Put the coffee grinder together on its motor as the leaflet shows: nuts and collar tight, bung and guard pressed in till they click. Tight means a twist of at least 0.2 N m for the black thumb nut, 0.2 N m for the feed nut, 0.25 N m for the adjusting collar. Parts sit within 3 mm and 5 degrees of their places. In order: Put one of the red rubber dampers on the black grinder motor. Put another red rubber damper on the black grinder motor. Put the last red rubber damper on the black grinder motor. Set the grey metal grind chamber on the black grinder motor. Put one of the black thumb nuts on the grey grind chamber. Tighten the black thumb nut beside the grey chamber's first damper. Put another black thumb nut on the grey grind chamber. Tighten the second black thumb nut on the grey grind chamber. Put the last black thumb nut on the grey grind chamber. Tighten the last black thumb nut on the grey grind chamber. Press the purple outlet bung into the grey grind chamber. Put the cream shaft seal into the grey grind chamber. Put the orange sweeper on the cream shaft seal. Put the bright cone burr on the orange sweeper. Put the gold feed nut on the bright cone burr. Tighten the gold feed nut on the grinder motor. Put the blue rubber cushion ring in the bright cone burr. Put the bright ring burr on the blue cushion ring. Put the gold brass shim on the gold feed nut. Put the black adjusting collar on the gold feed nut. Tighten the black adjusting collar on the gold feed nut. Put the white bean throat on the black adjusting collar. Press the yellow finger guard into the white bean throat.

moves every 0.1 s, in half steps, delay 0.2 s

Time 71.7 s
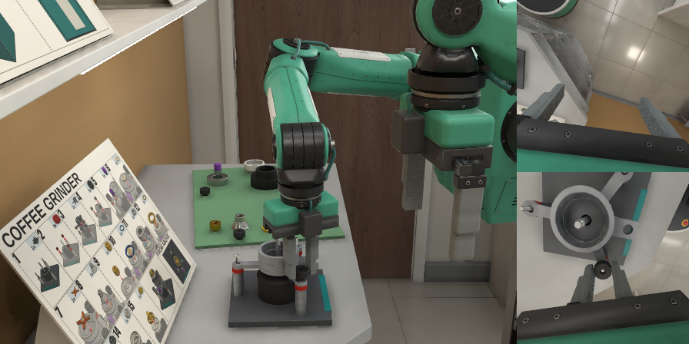C520 R513622469500600501594499535025e516553560 L542566390500600500513500401110e624552379

R504500502500448500515
R504500502500400500508
R502500502500378500500
R500498502500374500500
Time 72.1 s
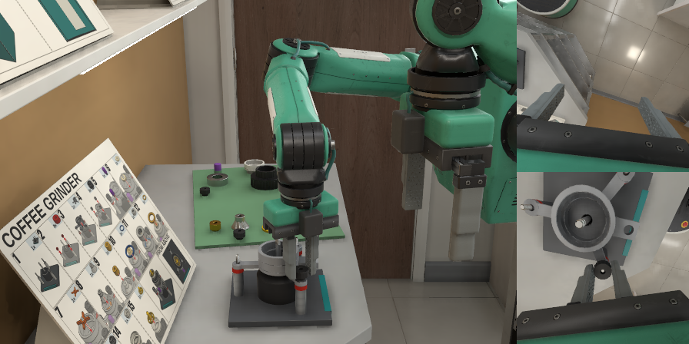C520 R513623469500600501584499554033e515555560 L542566390500600500513500401110e624552379

R502496504500376500500
R502496502500376500500
R502498502500376500500
R502498502502376500500
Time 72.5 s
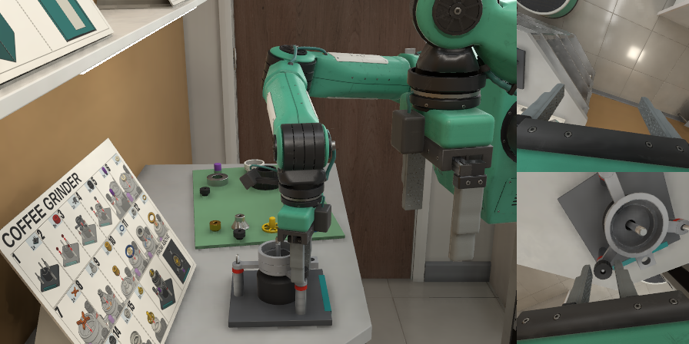C520 R513623469500600501511499599033e515558561 L542566390500600500513500401110e624552379

R502498504502376500500
R502498502500376498500
R502498502500376498500
R500498502500376500500
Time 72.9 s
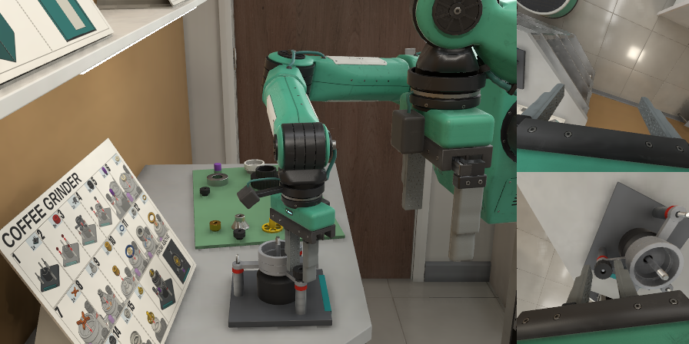C520 R513623469500600502429499570033e514560561 L542566390500600500513500401110e624552379

R502498502500376500500
R502498502500378498500
R502498502500376498500
R502498502500378500500
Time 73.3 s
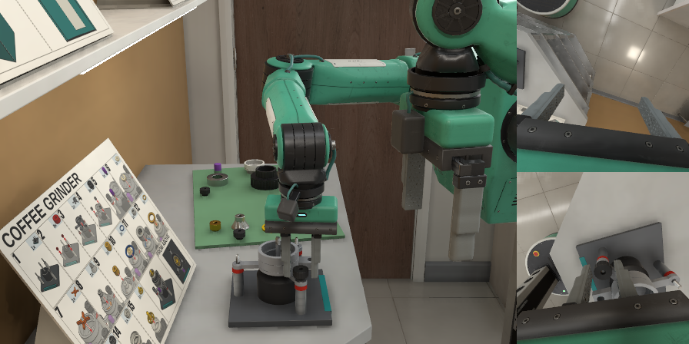C520 R513623469500600501401500489033e514562561 L542566390500600500513500401110e624552379

R502498504500376500500
R502498504500376500500
R502498502500376498500
R502498502500376500500
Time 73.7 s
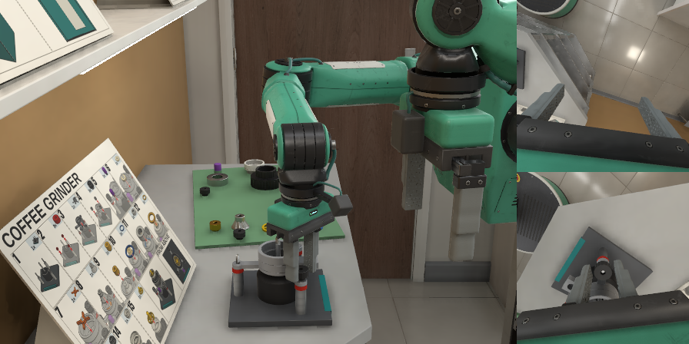C520 R513623469500600501445501416033e514564561 L542566390500600500513500401110e624552379

R502498502500376500500
R502498502502376500500
R502498502502376500500
R502498502500392500467
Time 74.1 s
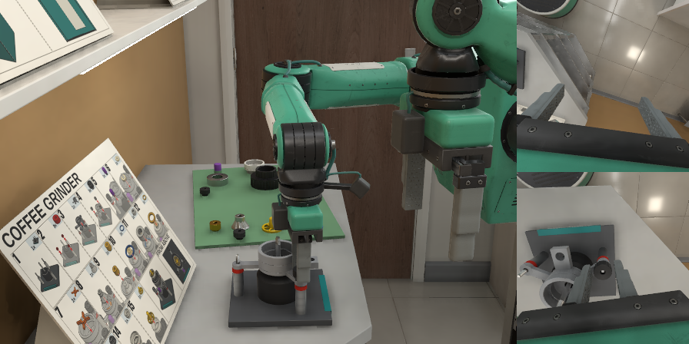C520 R513623469500600501531501405033e514565561 L542566390500600500513500401110e624552379

R502498502500474500500
R502498502500566500500
R502498502500614500500
R502498502498624500500
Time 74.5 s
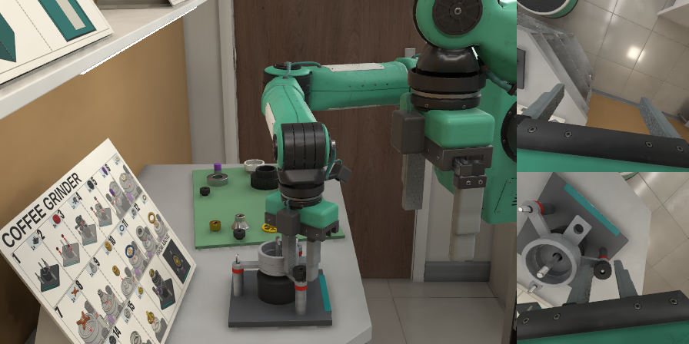C520 R513623469500600501568501427033e514565561 L542566390500600500513500401110e624552379

R502498502498624502500
R502498502498624502500
R504498502498622502500
R502498502498624500500
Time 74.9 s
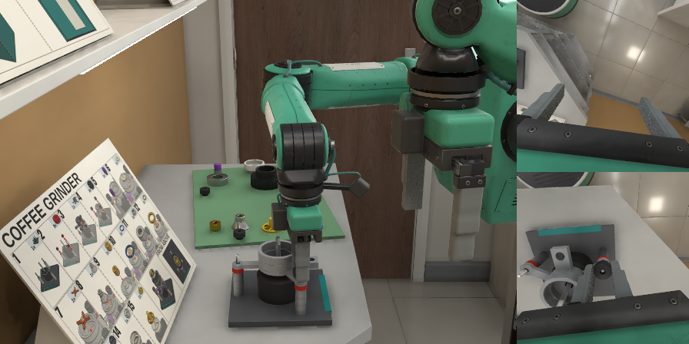C520 R513623469500600501487501401025e514564561 L542566390500600500513500401110e624552379

R502498502498624500500
R502498502498624502500
R502498502500624502500
R502498502500624502500
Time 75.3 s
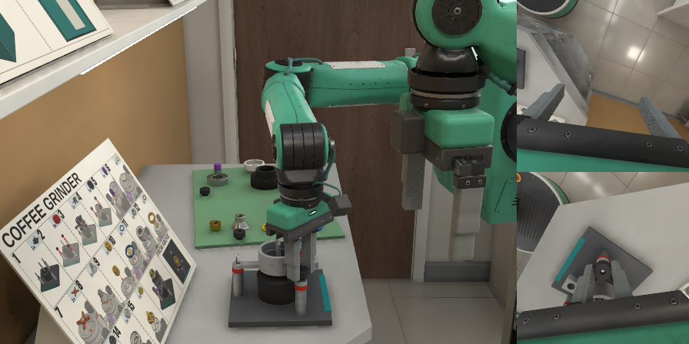C520 R513623469500600501415501448025e514563561 L542566390500600500513500401110e624552379

R502498502500624502500
R502498502500624502500
R502498502500624504500
R502498502500624504500
